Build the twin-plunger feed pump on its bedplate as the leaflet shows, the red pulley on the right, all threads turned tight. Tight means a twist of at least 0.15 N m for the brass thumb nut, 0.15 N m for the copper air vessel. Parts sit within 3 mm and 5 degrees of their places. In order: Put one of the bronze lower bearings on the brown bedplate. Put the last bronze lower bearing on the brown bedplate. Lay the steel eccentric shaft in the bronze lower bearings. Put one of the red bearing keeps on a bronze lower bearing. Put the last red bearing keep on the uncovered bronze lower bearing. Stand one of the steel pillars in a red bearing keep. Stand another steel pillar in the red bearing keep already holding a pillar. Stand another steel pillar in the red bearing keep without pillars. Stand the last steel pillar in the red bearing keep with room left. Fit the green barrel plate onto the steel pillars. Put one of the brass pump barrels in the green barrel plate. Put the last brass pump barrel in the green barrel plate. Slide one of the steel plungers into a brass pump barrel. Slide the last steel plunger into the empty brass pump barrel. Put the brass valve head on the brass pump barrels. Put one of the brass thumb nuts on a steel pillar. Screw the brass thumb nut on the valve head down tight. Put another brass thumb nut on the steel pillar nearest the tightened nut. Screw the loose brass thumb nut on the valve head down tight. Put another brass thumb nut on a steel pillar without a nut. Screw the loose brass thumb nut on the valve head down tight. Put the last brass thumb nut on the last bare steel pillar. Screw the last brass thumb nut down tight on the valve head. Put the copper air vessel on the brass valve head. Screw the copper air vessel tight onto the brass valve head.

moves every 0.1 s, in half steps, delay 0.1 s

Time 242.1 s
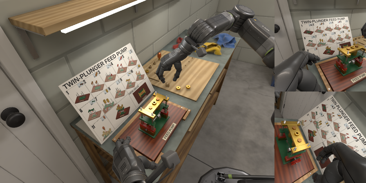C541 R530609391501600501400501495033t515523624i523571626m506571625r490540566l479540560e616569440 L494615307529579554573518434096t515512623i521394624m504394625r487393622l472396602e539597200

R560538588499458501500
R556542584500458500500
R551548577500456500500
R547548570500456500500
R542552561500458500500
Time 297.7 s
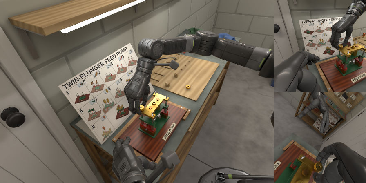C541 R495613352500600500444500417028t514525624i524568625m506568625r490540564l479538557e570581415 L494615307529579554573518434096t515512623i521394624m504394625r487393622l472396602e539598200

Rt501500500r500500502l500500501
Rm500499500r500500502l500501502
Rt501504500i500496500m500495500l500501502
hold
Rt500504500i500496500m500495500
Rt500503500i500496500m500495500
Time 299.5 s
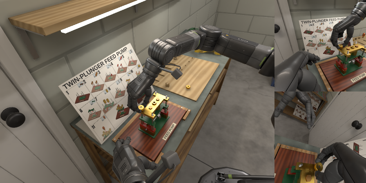C541 R495613352500600500407500463015t511532623i524561625m507563626r490540559l479540554e572575417 L494615306529579554573518434096t515512623i521394624m504394625r487393622l472396602e539598200

R501498501499536501500t509524491i498490496m499483492r500501498l500501498
Rt512527489i497490496m500482491
Ri497488496m500484493r500501499l500501499
Rt513527489m499484492
Ri497487495r499501499
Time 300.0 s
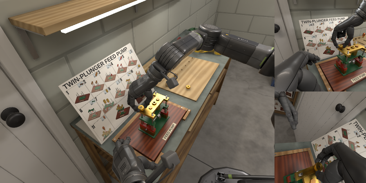C541 R495613352499600500401499486014t510532623i524561625m506562626r490541557l478541551e571575416 L494615307529579554573518434096t515512623i521394624m504394625r487393622l472396602e539598200

Rt510522492i497488496m500488494
Rt503508498i499495499m500496499r500501500
Rt499500500i501500500m500501501r501500500
Rt499499500i500501500m500502501
Rt500499500i500502500m500502500
Rt501498500m500502500
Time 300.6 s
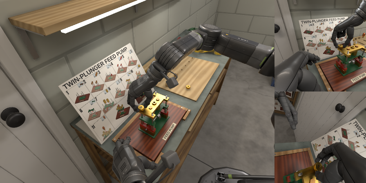C541 R495613352500600500401500486018t510530623i525563626m506563626r491542556l478542551e571575416 L494615307529579554573518434096t515512623i521394624m504394625r487393622l472396602e539598200

Rt501495500i500505500m500506499r500499501l500499501
Rt503491500i500507500m500509499r499500503
Rt504494501i499506500r499499504l501497504
Rm500503500r500499507l501498505
R503496503t503498501l500500504
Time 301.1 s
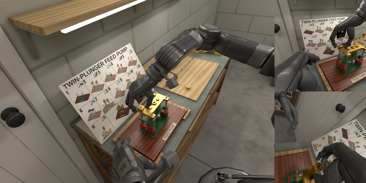C541 R495613352500600500401500486033t513524624i524571626m506572625r490541560l479540554e571575416 L494615307529579554573518434096t515512623i521394624m504394625r487393622l472396602e539598200

R503486503r500500504l500500502
R503474503l500500502
R506448505r500500502
R513430512500496500500r500500501l500500502
R538440538500486500500
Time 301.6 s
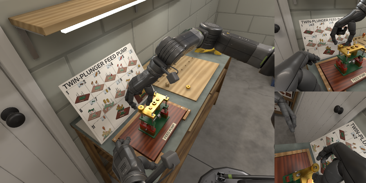C541 R496605353500600500401500486034t515522624i524571626m506572625r490540566l478539558e571571415 L494615307529579554573518434096t515512623i521394624m504394625r487393622l472396602e539598200

R565470568500472500500
R586496590500464500500
R589504595500462500500e602526581
R590508594500462500500
R587512591499464499500
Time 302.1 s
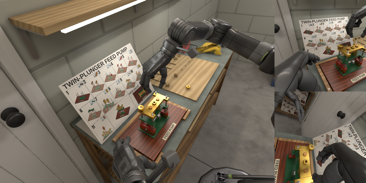C541 R512602370499600500407499463034t515522624i524571626m506572625r490540566l478539559e587575429 L494615307529579554573518434096t515512623i521394624m504394625r487393622l472396602e539598200

R589518590500464497500
R587524591501464499500
R586530590501464499500
R586536590499464499500
R584542586499464499500
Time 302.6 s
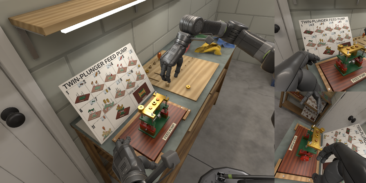C541 R532607391499600500422500437034t515522624i524571626m506572625r490540566l478539559e613582441 L494615307529579554573518434096t515512623i521394624m504394625r487393622l472396602e539598200

R583546584500466500500
R581548583501466499500
R580552584501466499500
R575558578501464499500
R568564571500466500500
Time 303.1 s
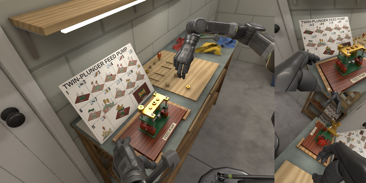C541 R554621413500600500446500416034t515522624i524571626m506572625r490540566l478539559e639587443 L494615307529579554573518434096t515512623i521394624m504394625r487393622l472396602e539598200

R553566554500474500500
R537566537
R521562519501494499500
R512556508
R506536503
